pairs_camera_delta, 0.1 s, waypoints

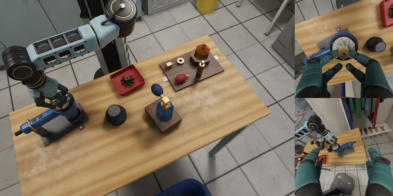R -589 -206 599, 54 81 23, -84 52 15, 112, tips 19 -66 131, 19 66 131, -19 66 131, -19 -66 131. L -319 12 723, 4 46 89, 99 -14 3, 21, tips 19 18 130, 19 -19 130, -19 -11 129, -19 13 129. Base. Camera 824, -4 -46 -89

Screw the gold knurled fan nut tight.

R: position x=+0 y=+0 z=+0 rotation rx=-0.1 ry=-0.1 rz=+0.0 | L: position x=-1 y=+0 z=+0 rotation rx=+0.2 ry=+1.7 rz=+3.1 grip=-17 thumb thumb_x=+0 thumb_y=-30 thumb_z=-16 index index_x=+0 index_y=+42 index_z=-27 middle middle_x=+0 middle_y=+36 middle_z=-26 ring ring_x=+0 ring_y=-36 ring_z=-25 | base forward=+0 left=+0 turn_left=+0.0
